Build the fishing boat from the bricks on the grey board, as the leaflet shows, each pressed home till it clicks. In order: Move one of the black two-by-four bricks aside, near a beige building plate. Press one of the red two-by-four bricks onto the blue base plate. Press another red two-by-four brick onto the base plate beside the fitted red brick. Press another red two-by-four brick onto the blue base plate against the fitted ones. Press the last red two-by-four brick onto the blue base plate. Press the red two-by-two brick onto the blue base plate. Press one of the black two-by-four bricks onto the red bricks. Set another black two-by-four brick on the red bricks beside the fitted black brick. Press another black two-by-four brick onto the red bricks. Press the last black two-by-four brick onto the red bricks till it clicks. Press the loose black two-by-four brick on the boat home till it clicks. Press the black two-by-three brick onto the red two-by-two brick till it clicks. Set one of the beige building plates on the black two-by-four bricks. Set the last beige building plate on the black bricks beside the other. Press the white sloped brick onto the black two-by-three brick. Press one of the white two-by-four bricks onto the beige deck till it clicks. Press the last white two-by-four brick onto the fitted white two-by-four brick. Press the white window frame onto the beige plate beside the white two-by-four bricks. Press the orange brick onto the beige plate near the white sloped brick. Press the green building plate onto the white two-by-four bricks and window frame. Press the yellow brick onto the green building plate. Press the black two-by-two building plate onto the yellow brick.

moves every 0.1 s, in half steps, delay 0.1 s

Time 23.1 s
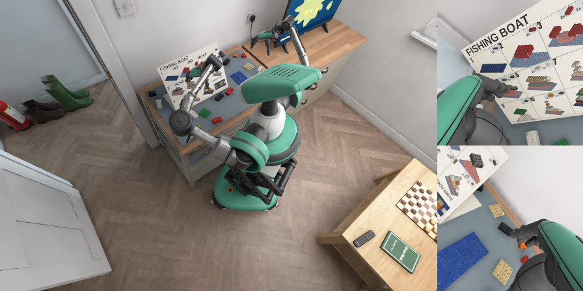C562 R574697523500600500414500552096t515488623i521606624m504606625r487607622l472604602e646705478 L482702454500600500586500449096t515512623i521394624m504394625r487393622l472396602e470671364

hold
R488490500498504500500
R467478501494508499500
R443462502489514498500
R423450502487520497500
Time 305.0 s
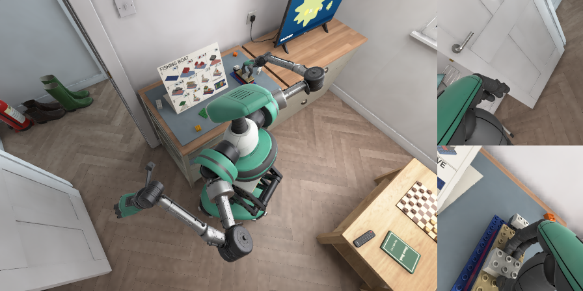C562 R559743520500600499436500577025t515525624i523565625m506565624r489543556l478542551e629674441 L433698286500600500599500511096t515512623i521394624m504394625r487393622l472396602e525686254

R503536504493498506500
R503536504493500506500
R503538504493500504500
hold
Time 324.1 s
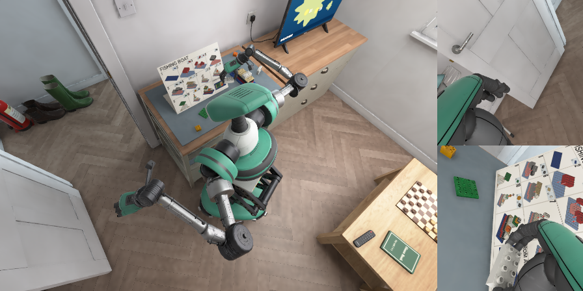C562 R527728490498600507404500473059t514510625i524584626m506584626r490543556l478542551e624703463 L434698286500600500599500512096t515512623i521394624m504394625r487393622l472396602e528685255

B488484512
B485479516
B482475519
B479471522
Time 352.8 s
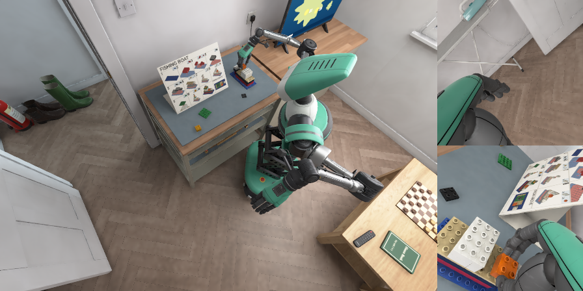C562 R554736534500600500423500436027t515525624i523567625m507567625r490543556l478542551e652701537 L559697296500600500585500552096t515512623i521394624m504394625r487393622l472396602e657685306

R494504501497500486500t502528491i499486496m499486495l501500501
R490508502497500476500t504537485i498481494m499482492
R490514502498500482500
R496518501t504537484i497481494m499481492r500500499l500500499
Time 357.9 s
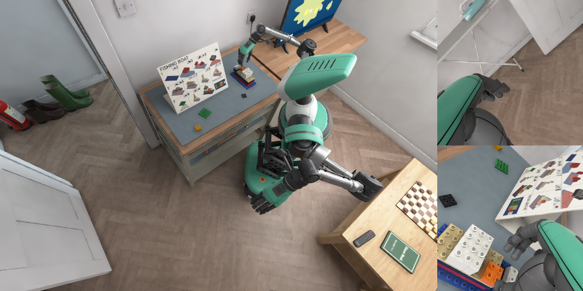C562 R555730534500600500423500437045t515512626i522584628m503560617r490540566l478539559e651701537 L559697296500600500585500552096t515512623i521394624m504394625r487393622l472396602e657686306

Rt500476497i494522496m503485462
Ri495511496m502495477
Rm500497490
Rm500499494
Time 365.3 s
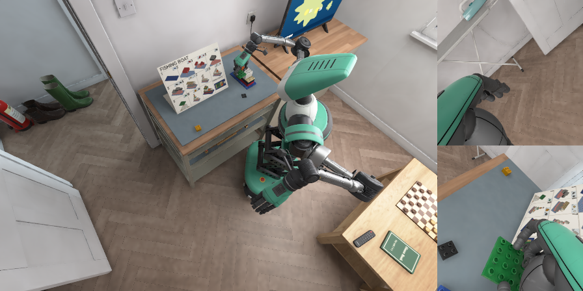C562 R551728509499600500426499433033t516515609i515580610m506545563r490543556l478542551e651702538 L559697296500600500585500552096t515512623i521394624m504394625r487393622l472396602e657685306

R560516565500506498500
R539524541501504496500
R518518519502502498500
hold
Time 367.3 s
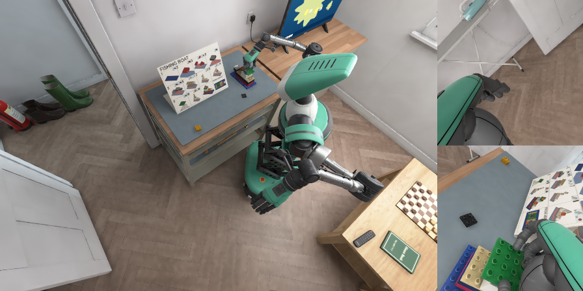C562 R563735520499600491422494437030t516516609i516578609m507545563r490543556l478542551e662704532 L559697296500600500585500552096t515512623i521394624m504394625r487393622l472396602e657685306

R502502498506500499500
R500504500508500498500
R498506500510500498500
R498510500508500498500
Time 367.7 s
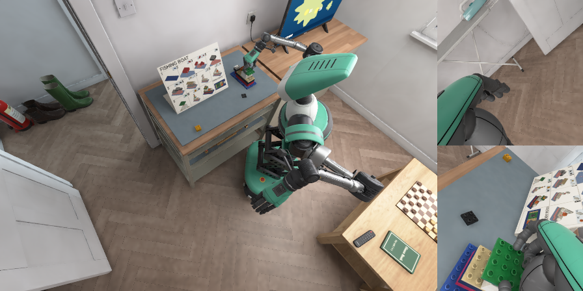C562 R563735520500600496422497437030t516516609i516578609m507545562r490543556l478542551e662703532 L559697296500600500585500552096t515512623i521394624m504394625r487393622l472396602e657685306

R500514502504500499500
R500520502
R500522502
R500524502
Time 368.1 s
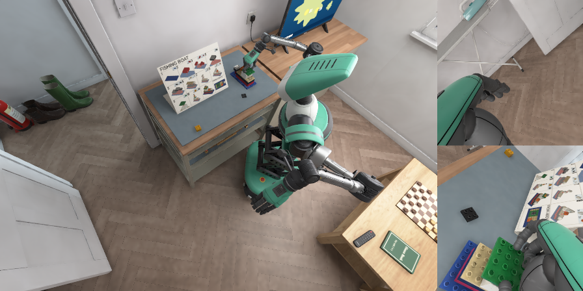C562 R563736520499600499422499437031t515516607i516578608m507545562r490543556l478542551e662703532 L559697296500600500585500552096t515512623i521394624m504394625r487393622l472396602e657685306

hold
R500524502500498498500
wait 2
R500514502
R500506500500500500500
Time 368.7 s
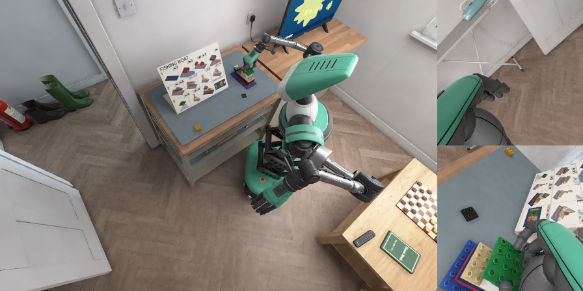C562 R563736520500600500422500437031t515516607i516578608m507545562r490543556l478542551e662703532 L559697296500600500585500552096t515512623i521394624m504394625r487393622l472396602e657685306

R500502500
R500498500t501510499i501490498
R500498500t500503499i500497499
Rt500499500i500501500
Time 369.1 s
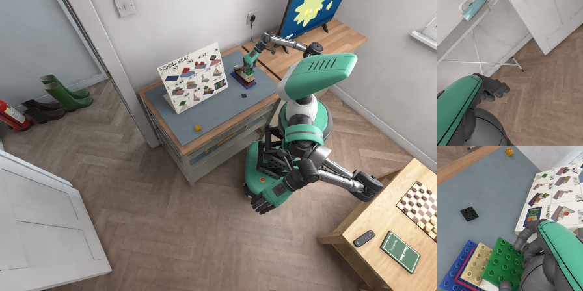C562 R563736520500600500422500437031t515516608i516578609m507545562r490543556l478542551e662703532 L559697296500600500585500552096t515512623i521394624m504394625r487393622l472396602e657685306

Rt500498501i500502502
Rt499498503i499502504
Rt499497504i499503505
Rt499494508i499506508m500500502r500499501l500499501
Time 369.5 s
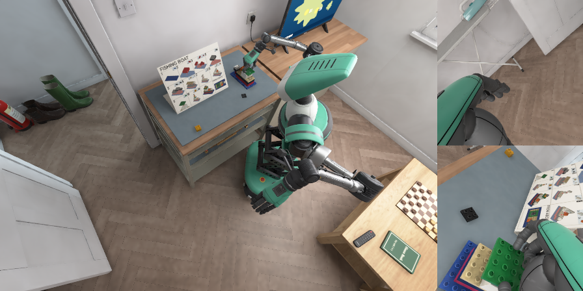C562 R563735520499600500422499437033t515514610i515579611m507545562r490543556l478542551e662703532 L559697296500600500585500552096t515512623i521394624m504394625r487393622l472396602e657685306

Ri500507507m500499506r500498504l501498504
R500508502t499493506i500508506m500498507r500499503l500499503
Rt498493503i500505502m500499507r500499506l501498505
Ri500500499m500500506r500499505l500500503
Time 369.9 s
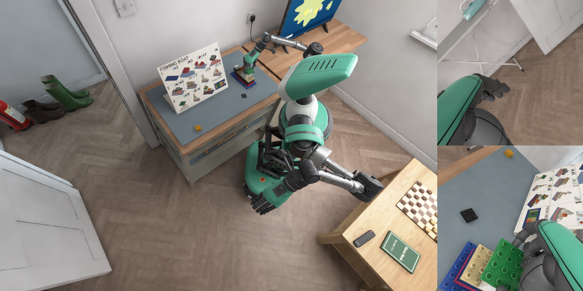C562 R563736520500600500422500437043t513507618i515587619m507543570r490541560l478540555e662703532 L559697296500600500585500552096t515512623i521394624m504394625r487393622l472396602e657685306

R500492500t502500499i500498498r500499505l500500503
R498484502t502502498r500500502l500500502
R491490516t502502499i500498499r500500502
R483500526m500500501
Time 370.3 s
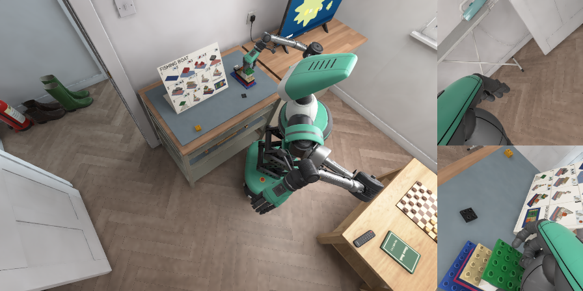C562 R562734520499600500422499437041t514508617i515585617m507543574r490540565l478540558e661702533 L559697296500600500585500552096t515512623i521394624m504394625r487393622l472396602e657685306

R488502519l501500501
hold
R500500500500500500500l501499501
Rt500502496i500497496
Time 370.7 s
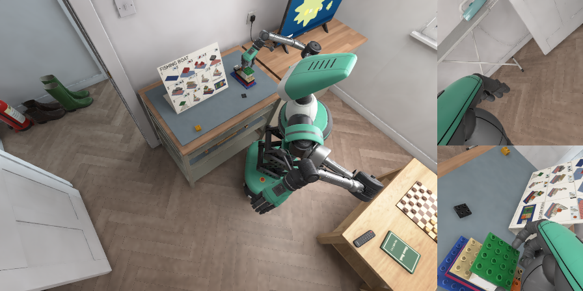C562 R560734524499600500422499437040t515509617i515585617m506543574r490540566l479540559e659702534 L559697296500600500585500552096t515512623i521394624m504394625r487393622l472396602e657685306

R500500500t500504493i500495493
Rt500504496i500498499
Rt500505499i500496499m500500499r500500499l500500499
Rt500501498i500499498m499500500r500500499l500501500
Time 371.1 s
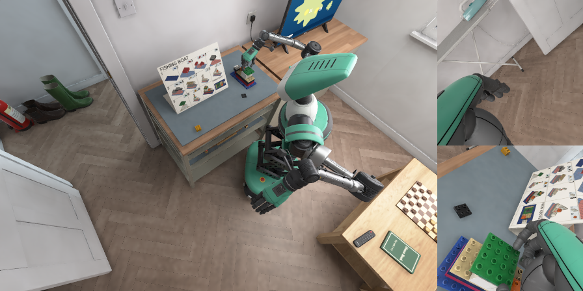C562 R560734524500600500422499437034t515513611i515581613m506543574r490540566l479539560e659702534 L559697296500600500585500552096t515512623i521394624m504394625r487393622l472396602e657685306

R500506500t500502500i500497499m500500499
R500512500t501506499i501493498m500500497r500500497l500500498
R502514500t501510499i501490498l500500497e500506498
R504516499t501505499i501494499m500500497r500500497l501500497e500506498
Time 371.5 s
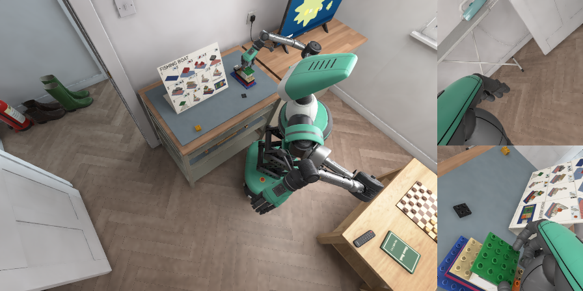C562 R560735523499600500422499437028t515517611i515578611m506543572r490540563l479539558e659702534 L559697296500600500585500552096t515512623i521394624m504394625r487393622l472396602e657686306

Rt501505499i501494499m500500497r500500497l501501498e502506500
Rt501510498i502489498m500500497r500500497l501501498
Rt501511498i502488498m500500497r500500497l500500498
R504518499t501511497i502488497m500500497r500501497l500500498
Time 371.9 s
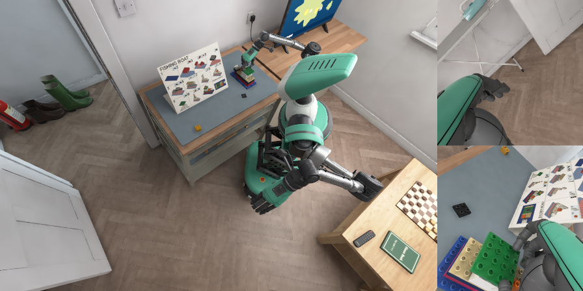C562 R560735524498600500422498438028t515518610i516578610m506543568r490540560l479540555e659703534 L559697296500600500585500552096t515512623i521394624m504394625r487393622l472396602e657685306

R504526499501498496500t501511497m500500497l500500498
R504530497504498491500m500500497r500501498l500501498
R499530494506498489500t502513495i502492496r500501498l500501498
R498530492507498486500t502514495i502491496m500501498
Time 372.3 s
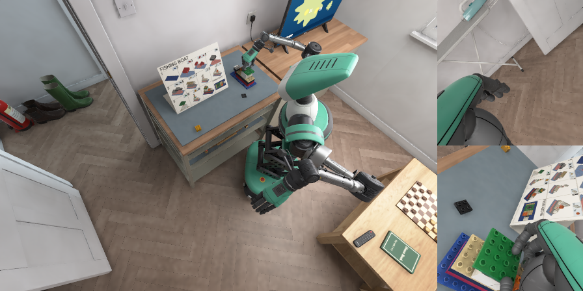C562 R561737524500600502422501438021t516520607i517569607m506544565r490541558l478541552e658702534 L560697296500600500585500552096t515512623i521394624m504394625r487393622l472396602e657685306

R498528492509498486500r499501499l500501499
Ri501492499m500501499r499501499
Rr500502499
R503526493494498501500
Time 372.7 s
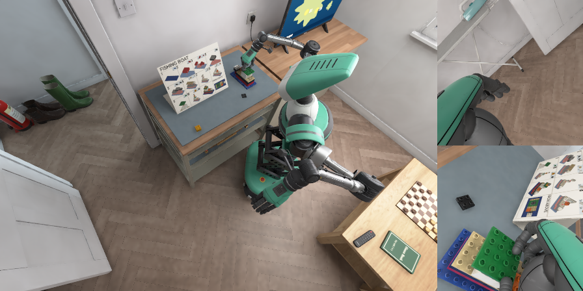C562 R560737525505600506422507438022t516520607i518568604m506545563r490542556l478542551e657702535 L560697296500600500585500552096t515512623i521394624m504394625r487393622l472396602e657685306

R503528495488498511500
R505528495485498515500
R503526495485498515500
R501526494490498510500
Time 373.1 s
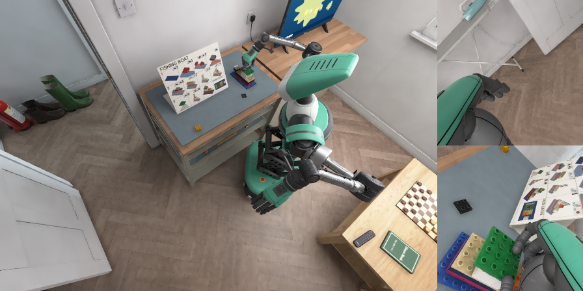C562 R561737525493600495422492438020t515523604i517571607m506545563r490543556l478542551e662704532 L560697296500600500585500552096t515512623i521394624m504394625r487393622l472396602e657685306

R498526492496498503500
R494526489502498491500
R494524489509498484500
R494524489
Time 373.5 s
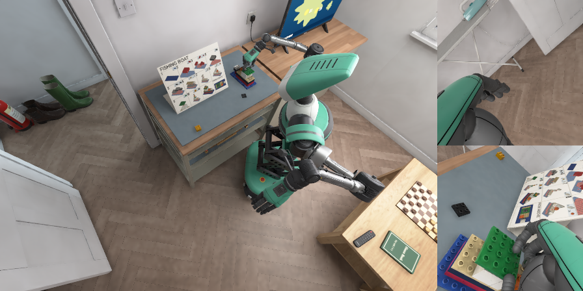C562 R561738525495600496422493438020t515523604i517572607m506545563r490543556l478542551e661703533 L560697296500600500585500552096t515512623i521394624m504394625r487393622l472396602e657685306

hold
hold
R499514494
R499506496500500500500
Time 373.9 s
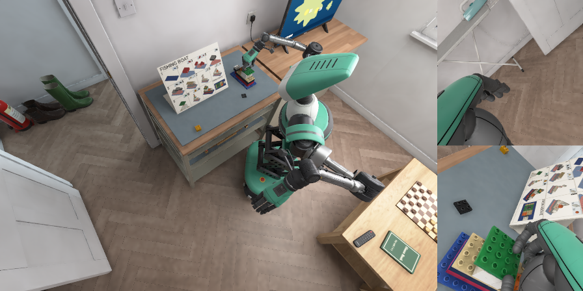C562 R561737525497600498422497438020t515523605i517571606m506545563r490543556l478542551e661703533 L559697296500600500585500552096t515512623i521394624m504394625r487393622l472396602e657685306

R500502498
R500498498t502508499i501493498
Rt501503499i501498499
R500500500t500499499i500500499
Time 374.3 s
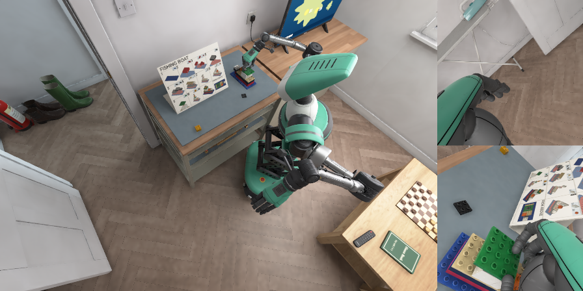C562 R561737525497600498422497438020t516523606i517571607m506545563r490543556l478542551e661703533 L559697296500600500585500552096t515512623i521394624m504394625r487393622l472396602e657685306

R500500500t500498500i500501499
Rt499497500i499502499
Rt499497500i499503500
Rt500498500m500500502r500499501l500499501
Ri500502501m500499506r500499502l500500503
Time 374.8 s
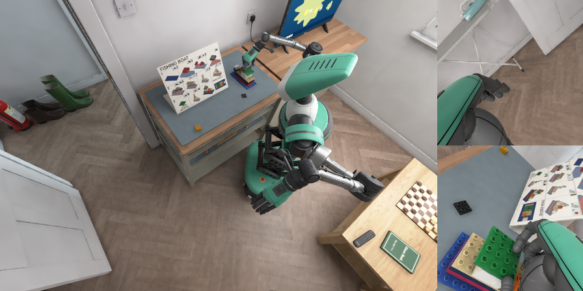C562 R561737525497600498422496438024t515520606i517574607m506545563r490543556l478542551e661703533 L559697296500600500585500552096t515512623i521394624m504394625r487393622l472396602e657685306

R500498500t501497501i500503501r500498506l501498505
R502488500i499504501m500499505
R505480493t500497501i499504500m500500503r500499504
R514482469502498498500t500497502i499503502m500500504r500499503l500499502
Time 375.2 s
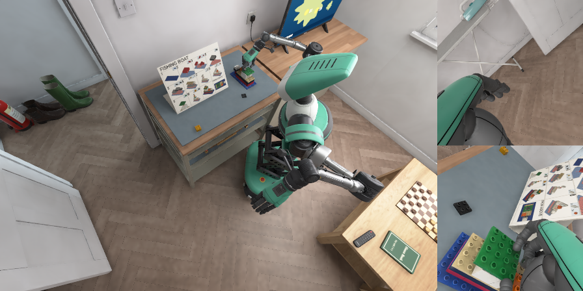C562 R561735525497600498422496438028t516517607i516577608m506543570r490541561l479540556e661703533 L559697296500600500585500552096t515512623i521394624m504394625r487393622l472396602e657685306

R524490448501498496500r500499503l500500502e516508490
R521498461501498496500t500497503i500502503m500500503l500500502
R507502486i500501502r500500502l500500502
R500510500
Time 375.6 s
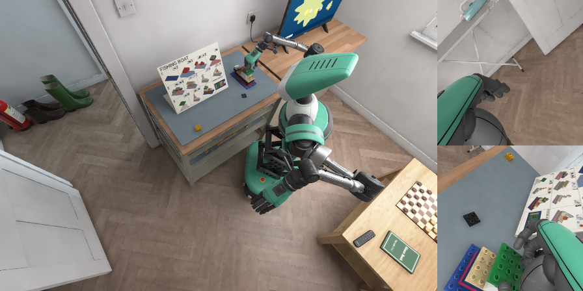C562 R565734517499600500422499437034t515513610i516581611m506543574r490540565l478539559e664704531 L559697296500600500585500552096t515512623i521394624m504394625r487393622l472396602e657685306

R498514502
R500514500
R502510500
R502508500
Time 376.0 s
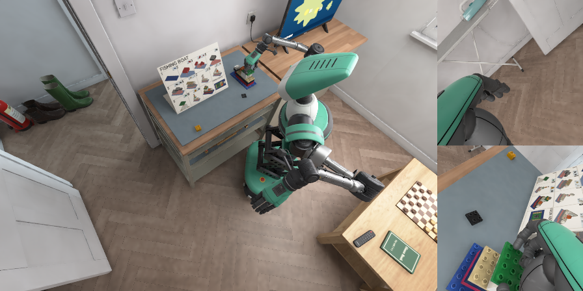C562 R565736517499600499422499437034t516513610i515580610m506544574r491540566l478539559e664704531 L559697296500600500585500552096t515512623i521394624m504394625r487393622l472396602e657685306

hold
R500506500500500498500
Rt501505497i501494498
R502506500t501511496i501489498
Rt499502500i500498500
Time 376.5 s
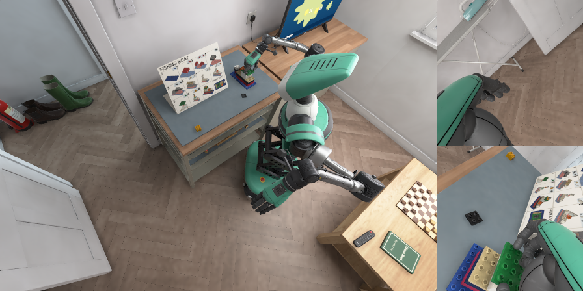C562 R565736517499600499422498437033t516514609i516579609m506544574r490540566l478539559e664704531 L559697296500600500585500552096t515512623i521394624m504394625r487393622l472396602e657685306

Rt500505501i501495500m500500498r500500498l501500498
R502508500i501494500m500500497r500500497
R502514500t500507498i501493498m500500497l501500497
R502520500503500495500t500508498i501492498m500500497r500500497
R500522500507500492500t501509498m500500497l500500498
